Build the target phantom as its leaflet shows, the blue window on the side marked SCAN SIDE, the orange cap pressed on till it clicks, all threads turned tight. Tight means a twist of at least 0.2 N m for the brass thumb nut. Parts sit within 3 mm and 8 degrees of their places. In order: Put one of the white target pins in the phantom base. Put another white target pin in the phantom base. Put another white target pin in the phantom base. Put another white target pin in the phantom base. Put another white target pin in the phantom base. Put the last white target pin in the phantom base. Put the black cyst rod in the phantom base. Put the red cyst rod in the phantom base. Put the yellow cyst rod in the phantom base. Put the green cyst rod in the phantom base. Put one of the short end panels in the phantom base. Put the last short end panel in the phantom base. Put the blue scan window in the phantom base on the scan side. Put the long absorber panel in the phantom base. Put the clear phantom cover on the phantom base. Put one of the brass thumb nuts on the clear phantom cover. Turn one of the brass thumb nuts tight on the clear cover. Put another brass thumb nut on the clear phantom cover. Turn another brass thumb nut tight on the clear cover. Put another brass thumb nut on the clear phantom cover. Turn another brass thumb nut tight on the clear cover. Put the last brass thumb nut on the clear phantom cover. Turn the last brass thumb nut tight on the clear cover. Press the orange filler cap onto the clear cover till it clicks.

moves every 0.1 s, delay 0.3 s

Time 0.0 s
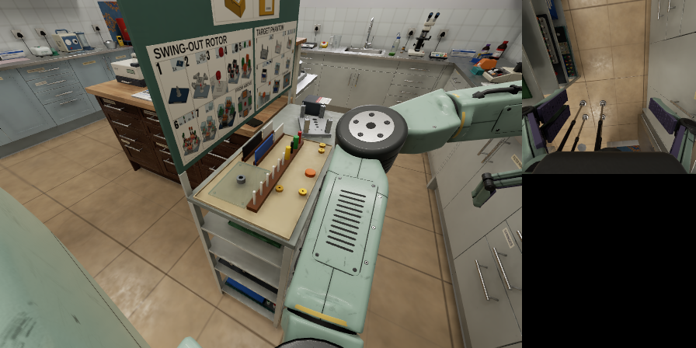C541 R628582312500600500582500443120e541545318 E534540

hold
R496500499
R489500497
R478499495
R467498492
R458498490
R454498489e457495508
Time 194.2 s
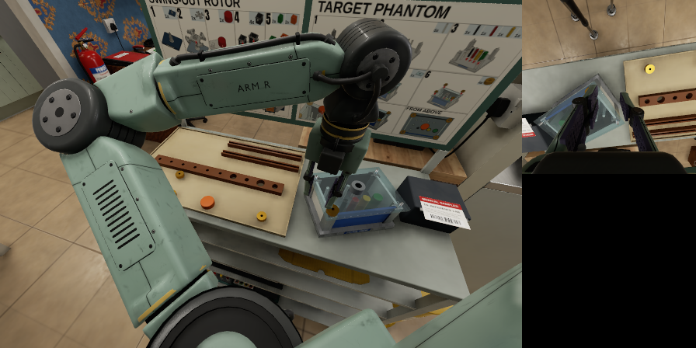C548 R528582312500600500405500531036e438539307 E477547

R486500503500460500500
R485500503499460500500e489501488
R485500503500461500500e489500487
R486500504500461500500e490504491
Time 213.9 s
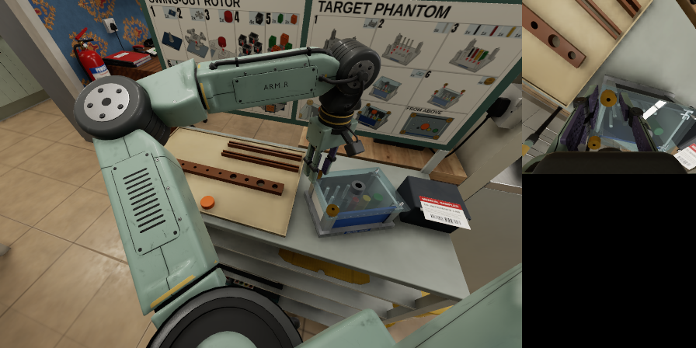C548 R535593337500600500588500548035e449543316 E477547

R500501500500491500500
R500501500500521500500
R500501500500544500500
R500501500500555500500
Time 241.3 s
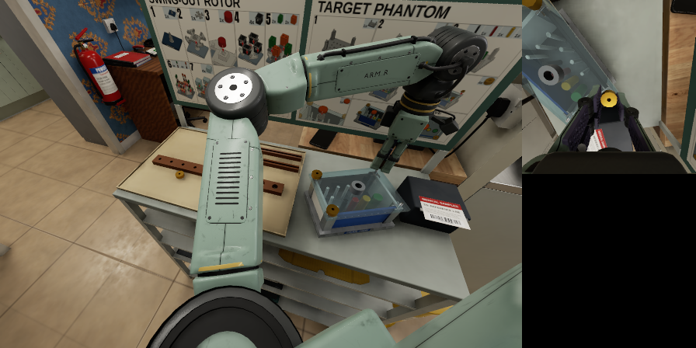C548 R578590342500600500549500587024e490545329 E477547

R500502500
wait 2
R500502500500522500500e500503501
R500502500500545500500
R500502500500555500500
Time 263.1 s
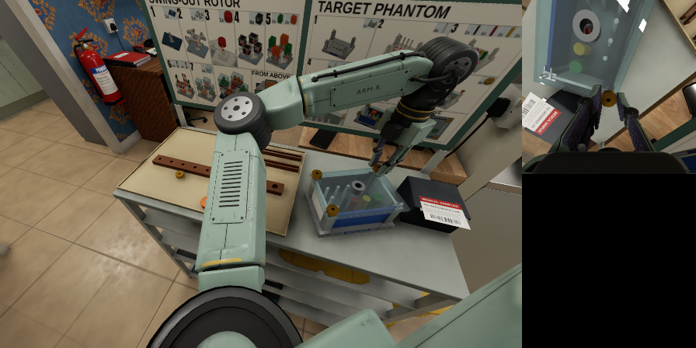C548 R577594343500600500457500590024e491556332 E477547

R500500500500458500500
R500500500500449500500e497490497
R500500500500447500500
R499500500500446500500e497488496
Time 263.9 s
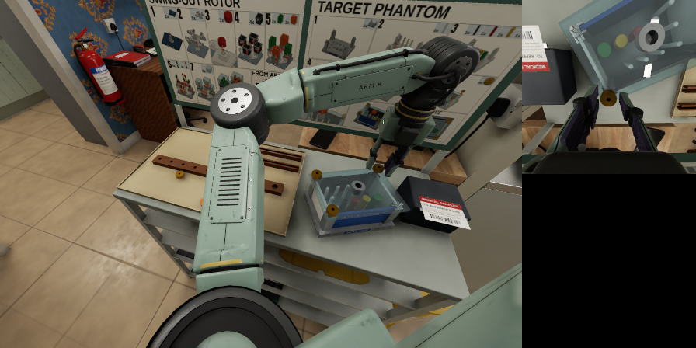C548 R577593343500600500403500523035e490551331 E477547

R500500500500447500500
R500500500500447500500e499498499
R500500500500446500500
R501500500500446500500e500502501
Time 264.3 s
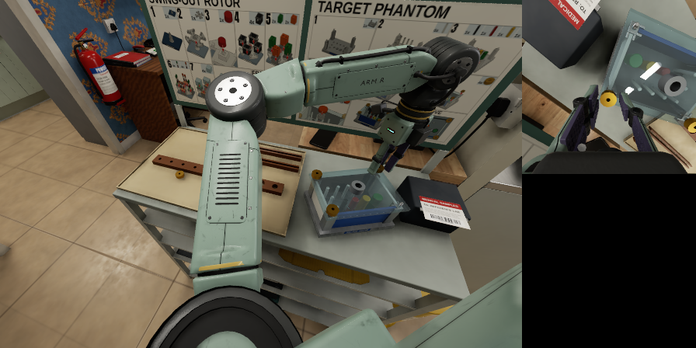C548 R577594342500600500421500439035e489544328 E477547

R501500500500448500500
R500501500500446500500
R500500500500447500500e500503501
R500499500500447500500
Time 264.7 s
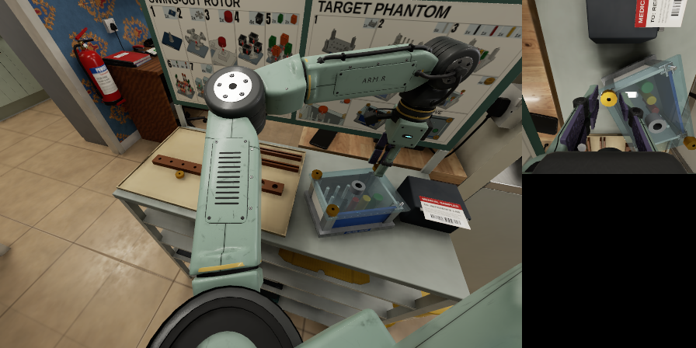C548 R578594342500600500488500401035e489544329 E477547

R501500500500446500500
R500500500501447500500e500502501
R500500500500448500500
R500501501500448500500e500501500
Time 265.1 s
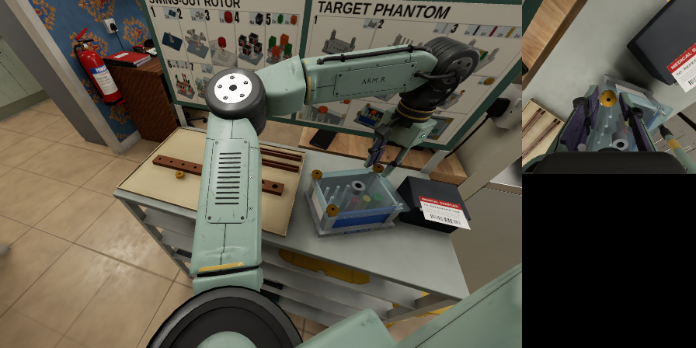C548 R578594342500600500562500422035e489544328 E477547

R500500501500446500500e500500500
R500500500500446500500
R500500500500446500500e500502501
R500500500500446500500
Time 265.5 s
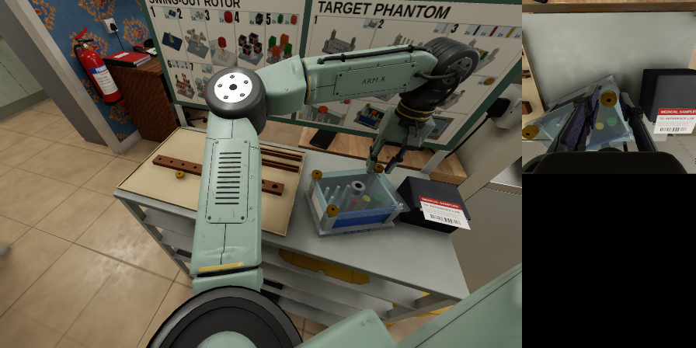C548 R578594343500600500599500488035e489544328 E477547

R500500500500450500500
R500500500500469500500
R500500500500488500500
hold
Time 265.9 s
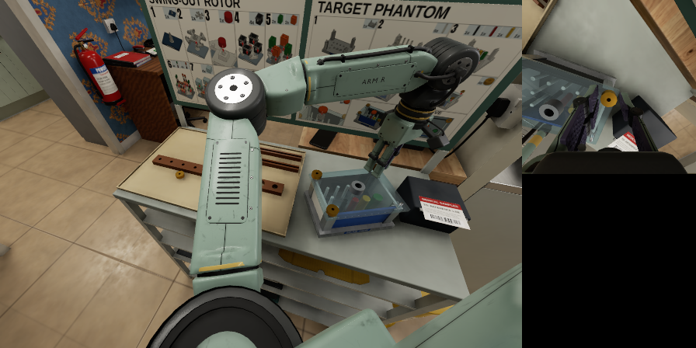C548 R578594343500600500579500562035e489544328 E477547

R500500500500500500475
R500500500
hold
hold
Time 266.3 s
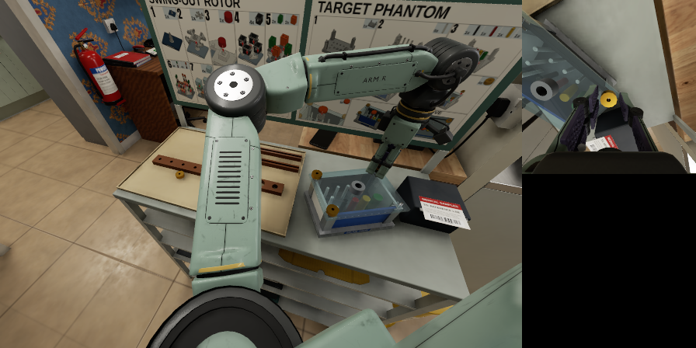C548 R578594343500600500565500576035e489543328 E477547

hold
hold
R500500501500504500500
R500500501500522500500
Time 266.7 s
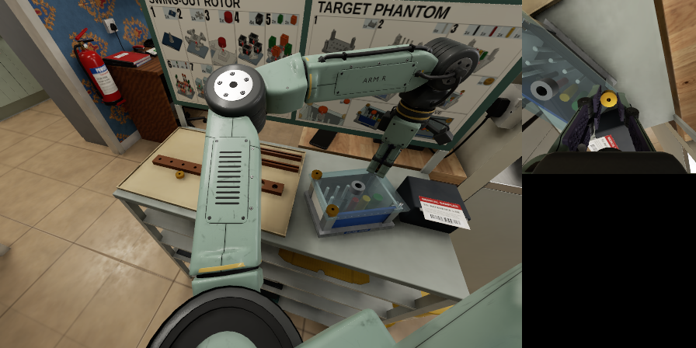C548 R578594342500600500566500575025e489543328 E477547

R500500500500542500500e500510504
R500500500500552500500
R500500500500554500500e501512504
R500500500500553500500
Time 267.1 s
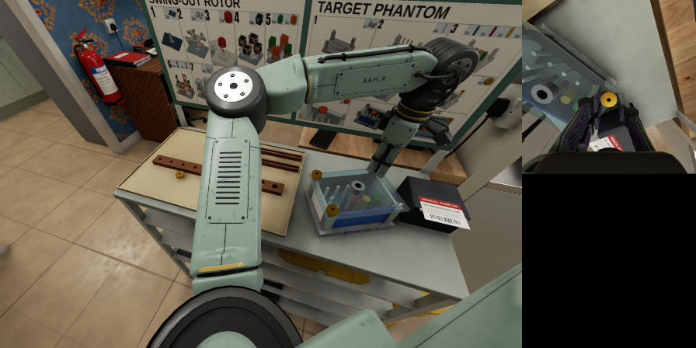C548 R578594342500600500580500560024e489546329 E477547

R500500500500554500500
R500500500500553500500e501511504
R500500500500553500500
R500500500500554500500e502510503
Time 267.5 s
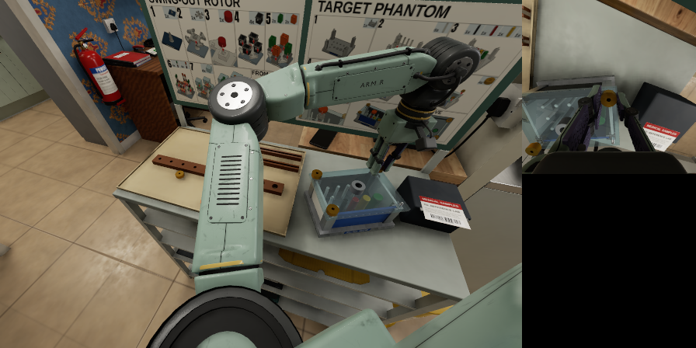C548 R578594342500600500599500485024e490551331 E477547

R500500500500554500500e500500500
R500500500500554500500e498494498
R500500500500553500500
R500500500500554500500e501504501
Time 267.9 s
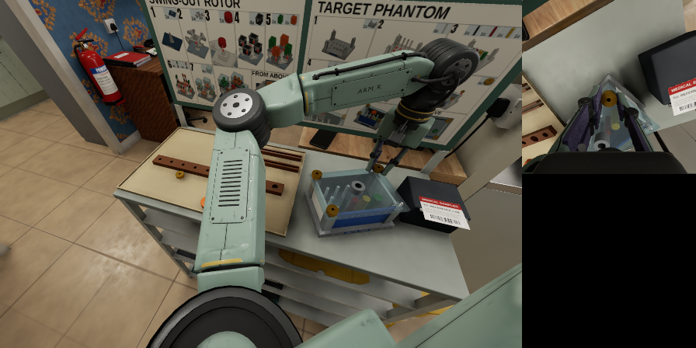C548 R577594342500600500559500419024e491554332 E477547

R500500500500553500500e499496499
R500500500500554500500e499496499
R500500500500554500500
R500500500500555500500e500500500
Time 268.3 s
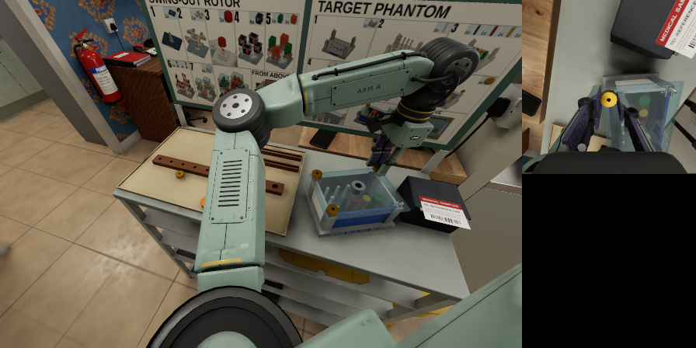C548 R577594342500600500484500401024e490554332 E477547

R500500500500554500500e499496499
R500500500500553500500e501500500
R500500500500552501500
R500500500500540500500e501499500
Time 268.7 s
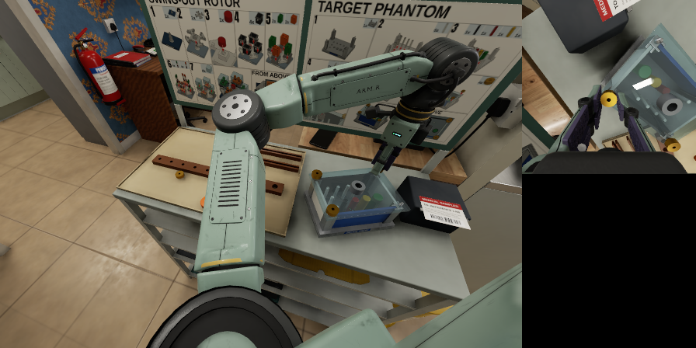C548 R577594342500600500419500442024e490554332 E477547

R500500499500526500500e498489497
R499500499500516500500
R499500499500510500500
R499500499499506500500
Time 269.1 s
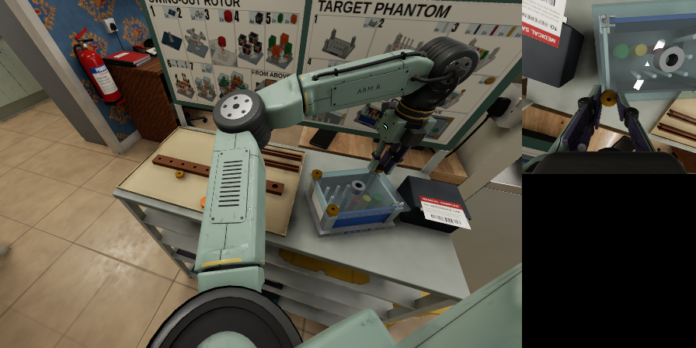C548 R577594343500600500400500502024e490553331 E477547

hold
hold
R500500499500522501500e502503501
R500500499500544501500
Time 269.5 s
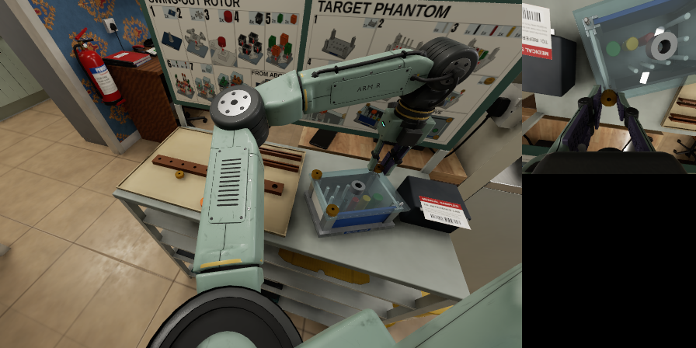C548 R577594343500600500401500515024e490553332 E477547

R500500499500553500500e501500500
R500500498500553500500e498494498
R501500499500539500500
R501500499500527500500
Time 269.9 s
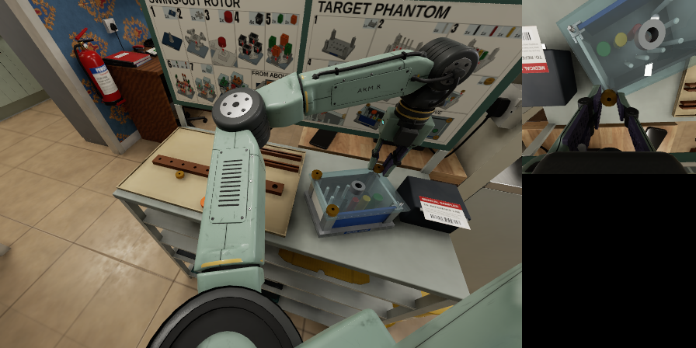C548 R578594343500600500415500552026e490554332 E477547

R500500499499516500500e500500500
R500500499499510500500
R500500499500505500500
R499499499500502500500
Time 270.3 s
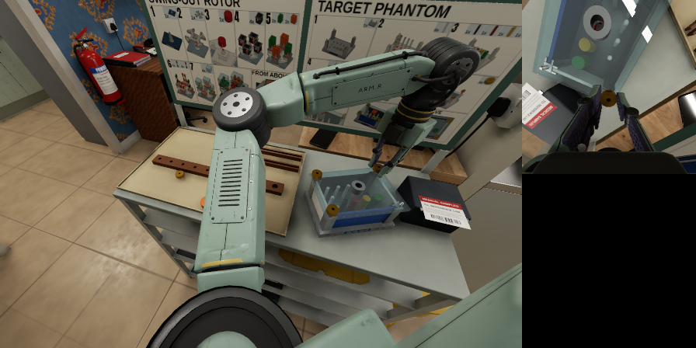C548 R578594343500600501452500588025e491554332 E477547

hold
hold
R499500499500500500512
hold
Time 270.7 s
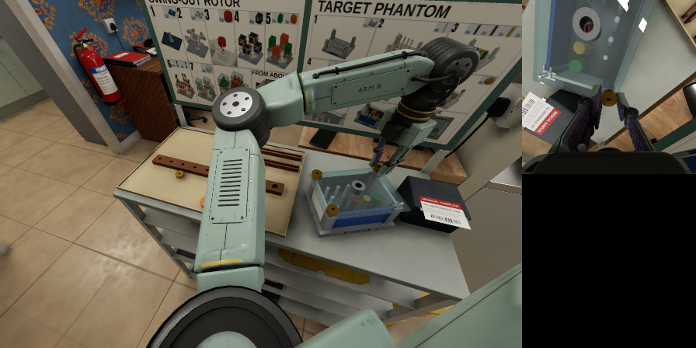C548 R578594343500600500457500590024e490554332 E477547

hold
hold
hold
hold
R500495500
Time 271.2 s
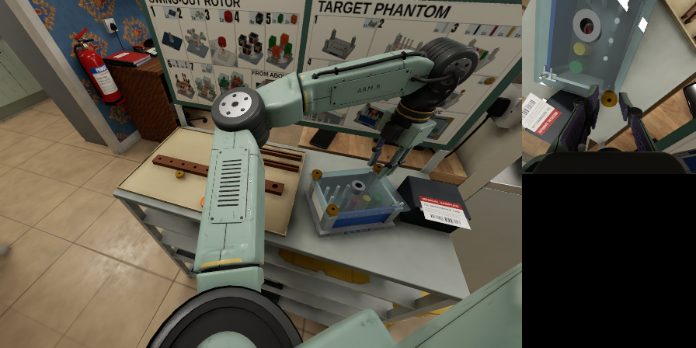C548 R578594342500600500457500590036e490554332 E477547

R500486500
R495478500500495500500
R485474501500487500500
R472478503500477500500e476485494
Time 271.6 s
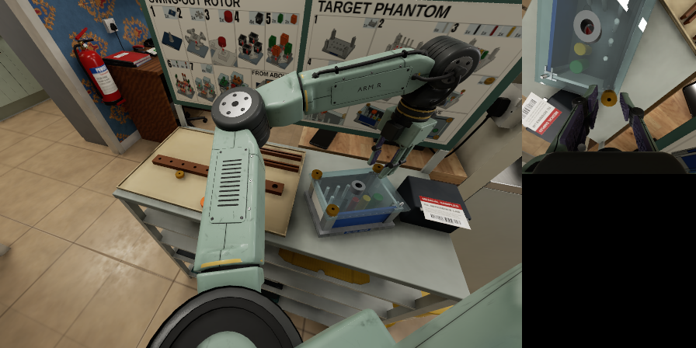C548 R577592342500600500457500590036e490554332 E477547

R460486504500467500500e464486492
R454493505499461500500e457489490
R452498505499460500500e455491487
R453500505500460501500e457492485
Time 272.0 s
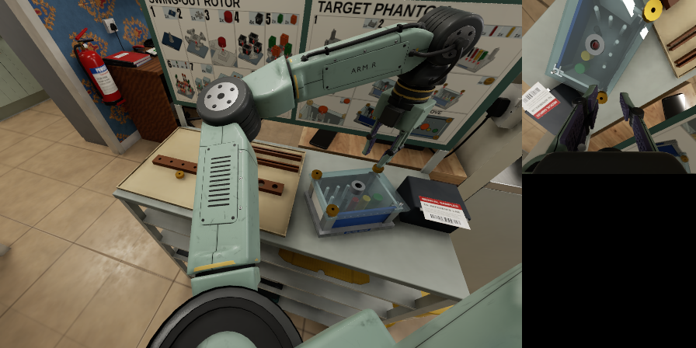C548 R567582343500600501431500572036e481547329 E477547

R453500505500460501500e458493483
R453500505499460500500e459492480
R452500505499460500500e459491476
R452500505500460500500e463492475
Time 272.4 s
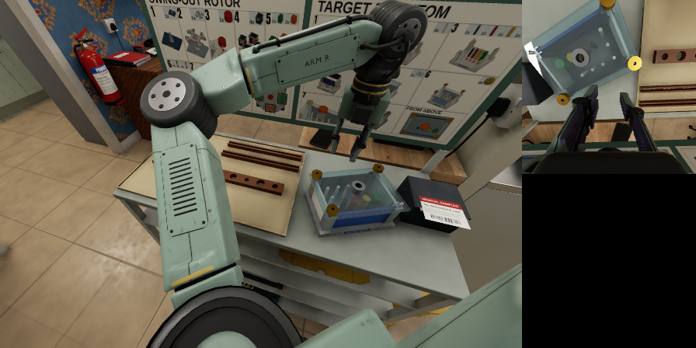C548 R546582346500600501402500521036e462544323 E477547

R452499505500460501500e464492473
R453500504499460501500e468491472
R452500504499460500500
R453500505500461500500e471506478
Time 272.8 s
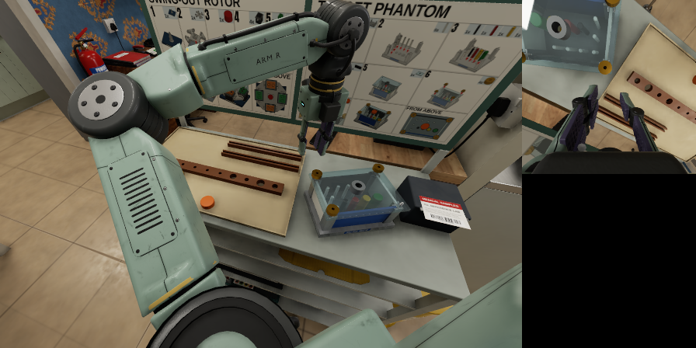C548 R526582348500600501407501463036e445540312 E477547

R454500505500461501500
R453501505500460501500
R453500505500460500500e479493470
R452499505500459500500e481492469
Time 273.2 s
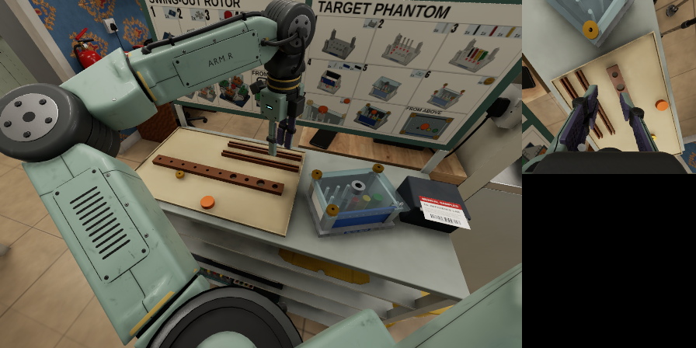C548 R505582350500600500445500417036e432541301 E477547

R453500505500461500500e482504477
R453500505499460501500e483509480
R453501505499461501500e487502478
R453503504500461501500e489495475
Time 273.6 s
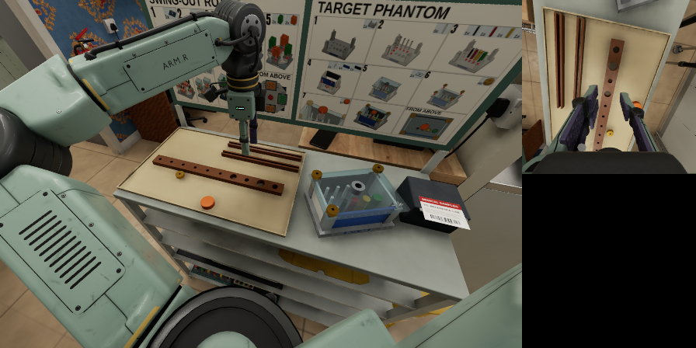C548 R485582352500600501501500400036e423540289 E477547

R454504504500461500500e491494476
R453507505500460500500e492496479
R453510505500460501500e489510485
R453516504500461501500e488516488
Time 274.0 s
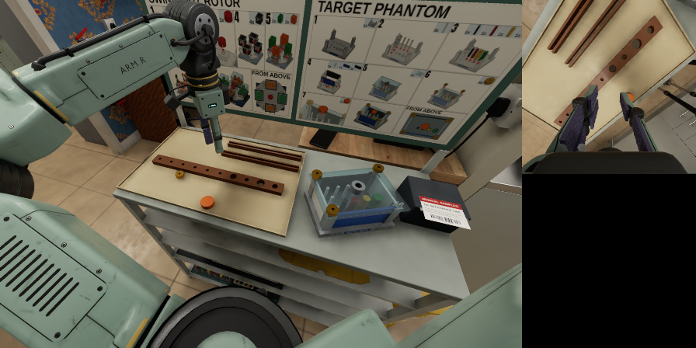C548 R464583354500600500557500418036e417540279 E477547

R453524505500461500500e489513487
R459532504500466501500e491510488
R467541503500472501500e491514491
R480540502501482500500e493514494
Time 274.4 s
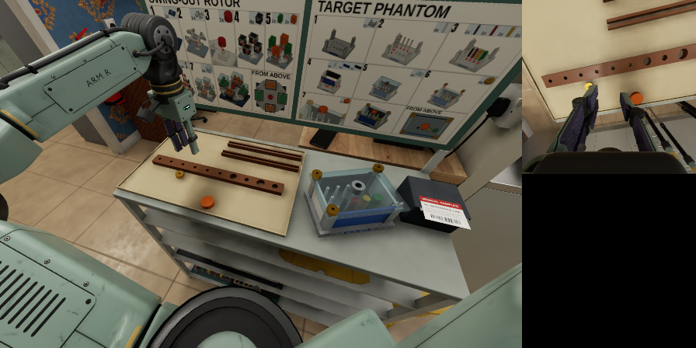C548 R447588356500600500590499456036e414543275 E477547

R490532501501491500500
R497521500
R500512500
R500507500
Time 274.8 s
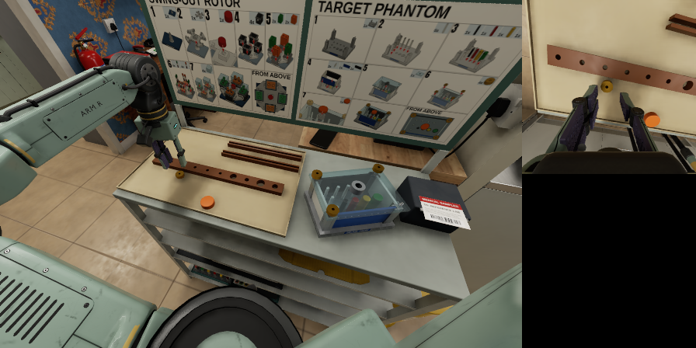C548 R434606357501600500600499492036e410550270 E477547

R500503500
hold
hold
R500500500
